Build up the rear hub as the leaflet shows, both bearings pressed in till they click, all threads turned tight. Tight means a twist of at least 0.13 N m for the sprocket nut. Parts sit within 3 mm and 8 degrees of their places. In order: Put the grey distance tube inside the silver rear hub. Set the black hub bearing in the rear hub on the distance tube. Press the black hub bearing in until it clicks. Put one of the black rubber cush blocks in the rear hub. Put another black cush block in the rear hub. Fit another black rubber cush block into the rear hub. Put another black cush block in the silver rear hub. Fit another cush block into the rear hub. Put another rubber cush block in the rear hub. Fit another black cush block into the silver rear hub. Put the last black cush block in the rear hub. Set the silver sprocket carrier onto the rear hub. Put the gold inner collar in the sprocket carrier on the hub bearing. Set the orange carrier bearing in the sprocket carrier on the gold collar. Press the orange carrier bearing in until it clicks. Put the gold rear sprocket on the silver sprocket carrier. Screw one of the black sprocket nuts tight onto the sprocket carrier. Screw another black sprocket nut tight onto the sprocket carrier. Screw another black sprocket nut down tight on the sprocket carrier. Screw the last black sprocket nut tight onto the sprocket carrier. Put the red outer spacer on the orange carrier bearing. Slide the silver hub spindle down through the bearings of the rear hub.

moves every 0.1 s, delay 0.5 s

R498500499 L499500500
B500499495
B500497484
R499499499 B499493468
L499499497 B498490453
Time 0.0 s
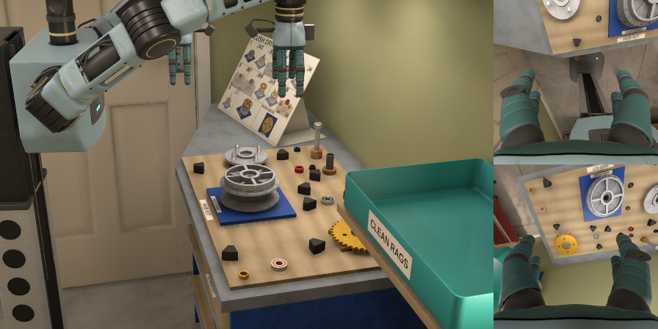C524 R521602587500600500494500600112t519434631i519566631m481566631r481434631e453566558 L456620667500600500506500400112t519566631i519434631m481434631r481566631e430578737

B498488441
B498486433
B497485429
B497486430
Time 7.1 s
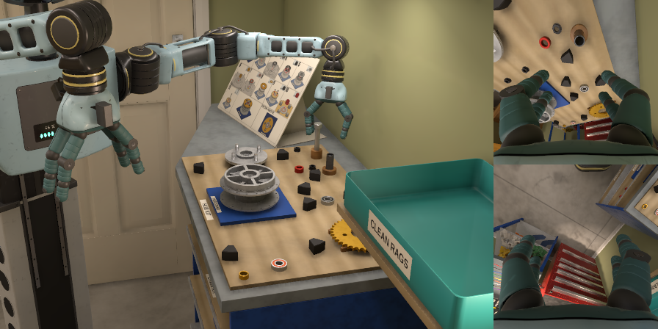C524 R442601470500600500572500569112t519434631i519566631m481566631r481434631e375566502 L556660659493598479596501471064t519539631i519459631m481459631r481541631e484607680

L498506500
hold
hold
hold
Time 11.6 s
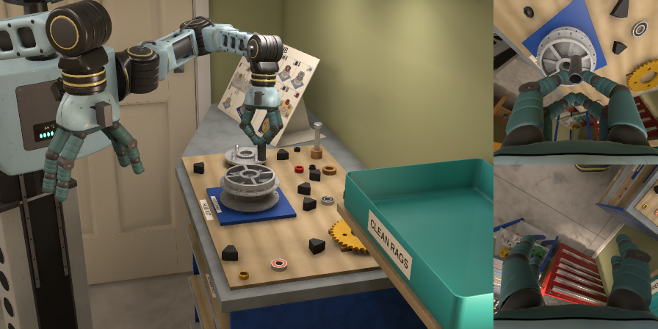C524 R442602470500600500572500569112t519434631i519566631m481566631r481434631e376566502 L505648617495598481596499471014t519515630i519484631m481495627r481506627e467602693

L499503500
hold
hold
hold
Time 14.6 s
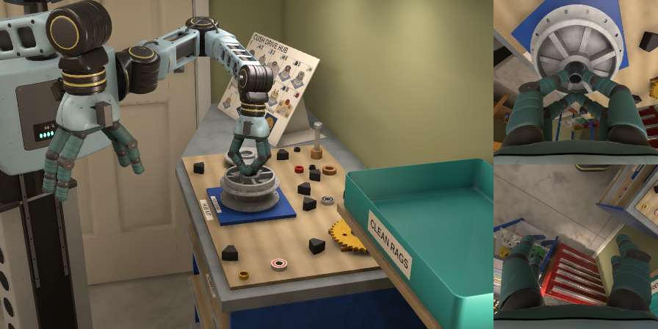C524 R442601470500600500572500569112t519434631i519566631m481566631r481434631e376566502 L501665613492598480596502471015t519515631i519484631m481494628r481506628e469601691

L499496500t500503500i500497500m500497500r500503500
L499495500500500499500t500505500i500495500m500495501r500505501
L498494500t500514500i500486500m500482502r500517502
L498493500499500498500t500511500i500489500m500482503r500518503
L498494500m500484502r500515502
Lr500509501
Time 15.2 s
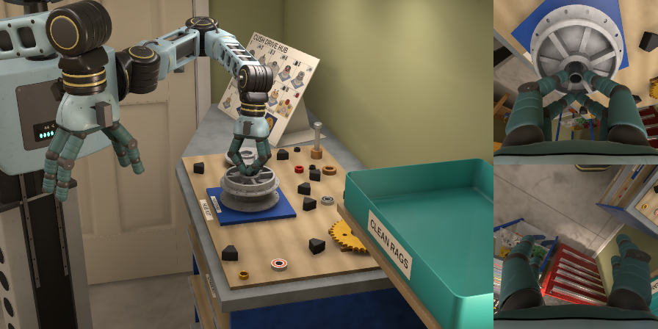C524 R442601470500600500572500569112t519434631i519566631m481566631r481434631e375566502 L501665613492598480596502471018t519517631i519483631m481492628r481508628e469601691

Lm500495501
hold
hold
L500493501t500499500i500501500
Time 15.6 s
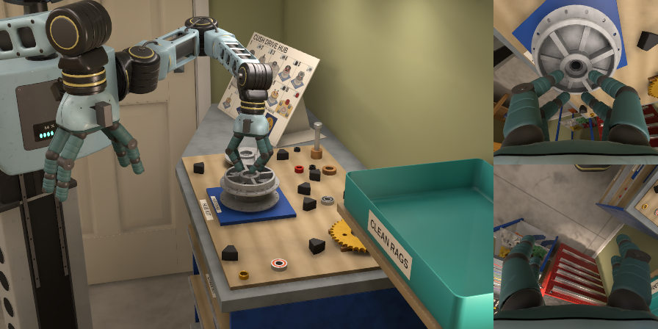C524 R442602470500600500572500569112t519434631i519566631m481566631r481434631e376566502 L501663613493598480596501471041t519529631i519472631m481477630r481523630e468601692

L504488501501502500500e505505497
L520488503503506499500
L538494504505512498500
L555501506506516497500
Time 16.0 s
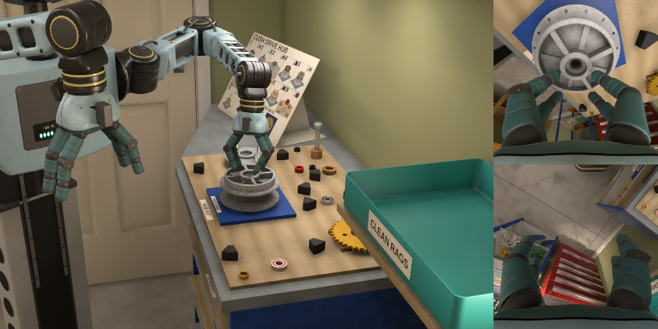C524 R442602470500600500572500569112t519434631i519566631m481566631r481434631e376566502 L501662613494598479596500471043t519530631i519470631m481471631r481528631e468601692

L563506507507519497500
L567509508507520496500
L567510508508520495500
L567511508508520494500
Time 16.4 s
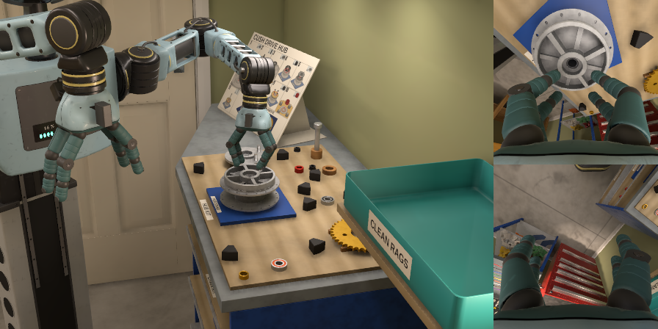C524 R442601470500600500572500569112t519434631i519566631m481566631r481434631e376567502 L506659614493598482594500466042t519529631i519471631m481471631r481528631e471602690

L565513508507520493500
L560517507506518494500
L552522507505516494500
L537528505504511495500
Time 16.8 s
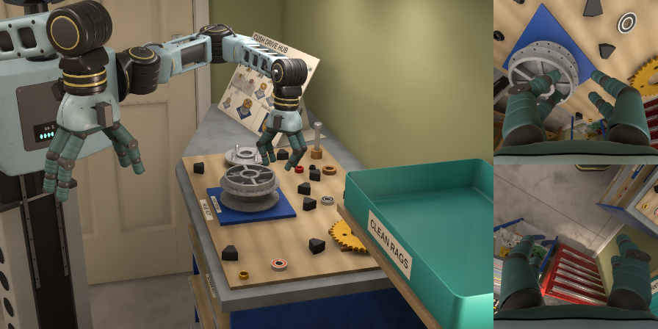C524 R443602470500600500572500569112t519434631i519566631m481566631r481434631e376567502 L526662617493599490585501447042t519529631i519471631m481471631r481528631e482605682

L522533504503507496500
L509533502
L503531501
L500526501
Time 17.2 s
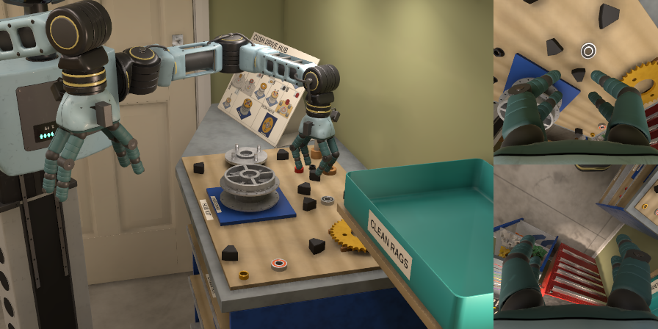C524 R442601470500600500572500569112t519434631i519566631m481566631r481434631e375566502 L546667619497600498573501431041t519529631i519471631m481471631r481528631e490609672

L499520500
L499513500
L499507500
hold
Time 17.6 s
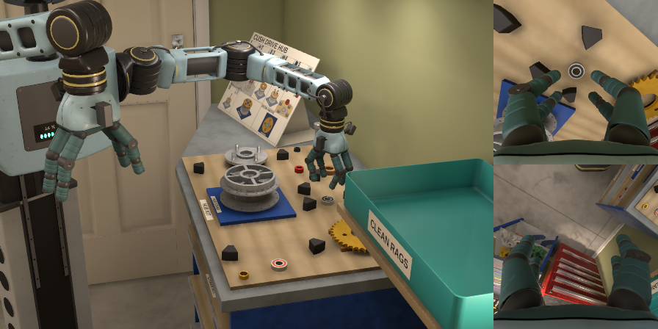C524 R442601470500600500572500569112t519434631i519566631m481566631r481434631e375566502 L551677620499600500569501427041t519529631i519471631m481471631r481528631e493612668

hold
hold
hold
L499505501t500495500i500505500m500505500r500496501
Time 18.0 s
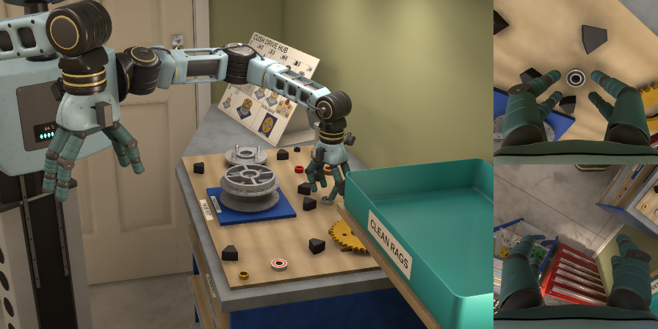C524 R442601470500600500572500569112t519434631i519566631m481566631r481434631e375566502 L552682620500600500568500427041t519529631i519471631m481471631r481528631e493613667

L499511501
L499515501t500495500m500505500r500496500
L498515500i500503499m500504499r500497499
L498511500t500493498i500511497m500511497r500489497
Lt500499500i500501500m500501500r500499500
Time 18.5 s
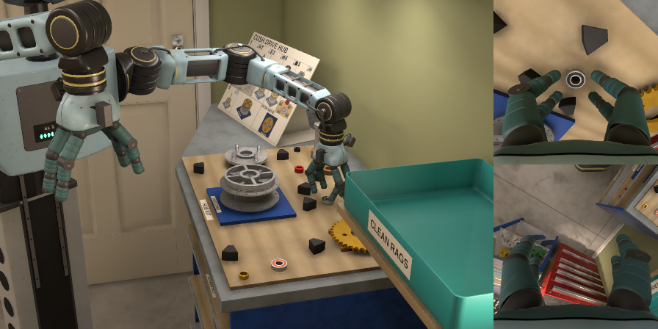C524 R442601470500600500572500569112t519434631i519566631m481566631r481434631e375566502 L552683620500600500569500427040t519528631i519472631m481471631r481528631e493613667

Lt500501500
hold
Lt500503501r500502501
Lt500502501
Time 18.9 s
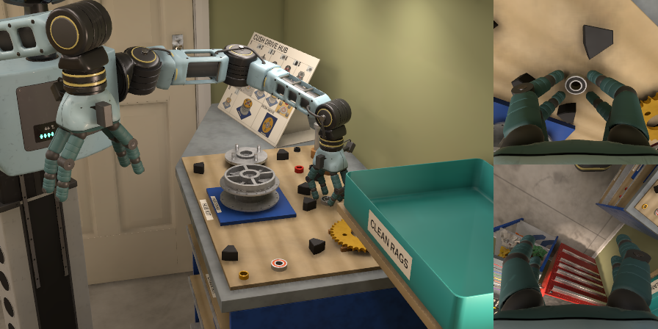C524 R442601470500600500572500569112t519434631i519566631m481566631r481434631e375566502 L552688620500600500569501427028t519522631i519478630m481478631r481523630e493614667

Lt500496501i500504501m500504501r500496501
Lt500496500m500504500
Lt500495500m500505500r500495500
Lt500494500i500506500m500506500r500494500
Lt500495500i500506500m500505500
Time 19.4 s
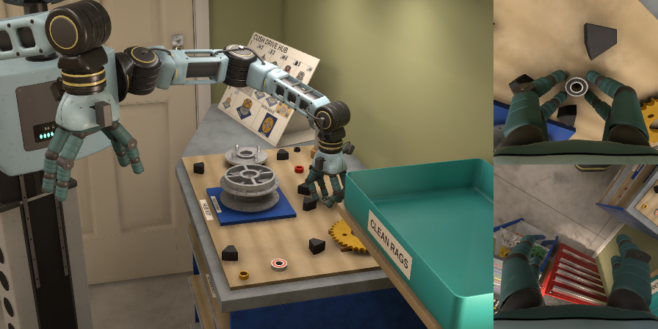C524 R442601470500600500572500569112t519434631i519566631m481566631r481434631e376566502 L552688620500600500569500427029t519522631i519477631m481478631r481522631e493615667

Lt500495500i500506500m500505500r500494500
Lt500499499i500507499m500501499r500494499
Li500508499r500498499
Lt500496499i500506498m500506498r500495498
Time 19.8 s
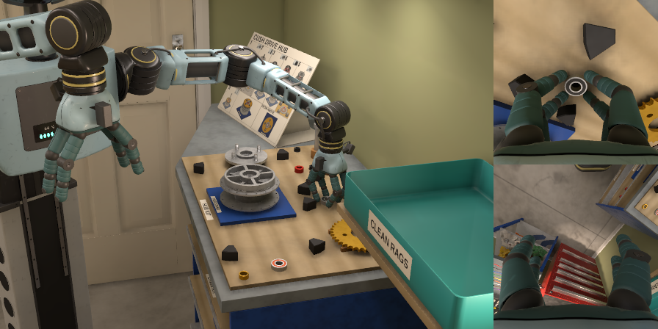C524 R442602470500600500572500569112t519434631i519566631m481566631r481434631e376566502 L552688620500600500569500427020t519517631i519480632m481482631r481519631e493615667

Lt500491497i500512495m500514495r500488495
Lt500486495i500519492m500521492r500481492
Li500520491m500521491r500480491
Lr500482492
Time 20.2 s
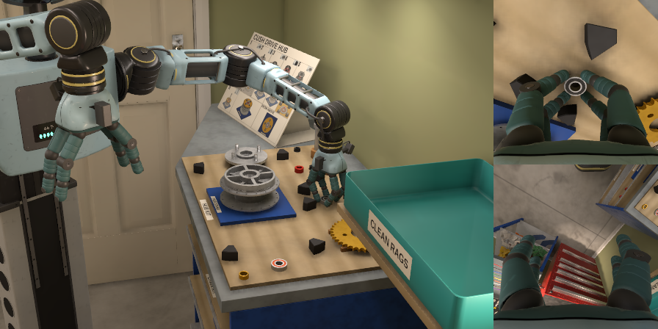C524 R442601470500600500572500569112t519434631i519566631m481566631r481434631e376567502 L552688620500600501569500427015t519515631i519484632m481484631r481515632e493615666

Lm500518492
hold
Lm500517492
hold
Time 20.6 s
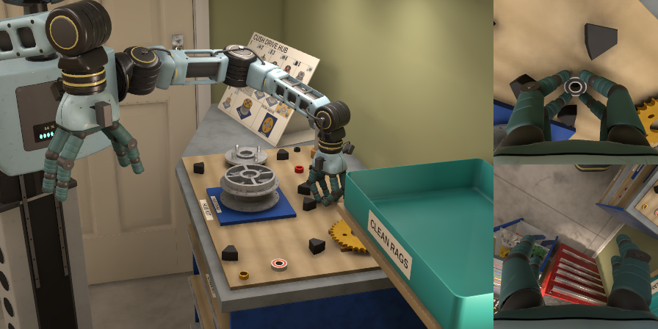C524 R442601470500600500572500569112t519434631i519566631m481566631r481434631e376567502 L552688620500600501569501427009t520511630i519486631m481488630r481511630e493615666

hold
L499492499
L498483499
L493467499
L485455500
L469451499
L454454498
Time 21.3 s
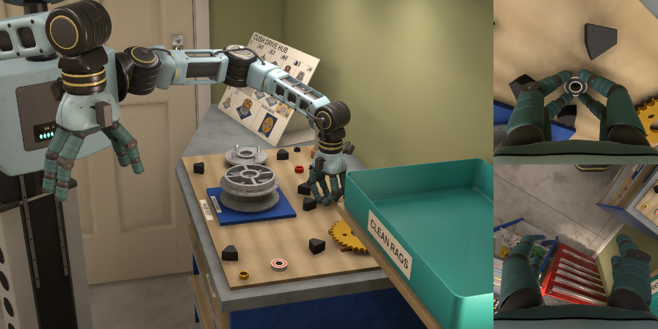C524 R442601470500600500572500569112t519434631i519566631m481566631r481434631e376567502 L552688620500600501569501427008t520511630i519486631m481488630r481511630e493615666

L443460497
L436465497
L433469497500500501500
L432471497e476490525
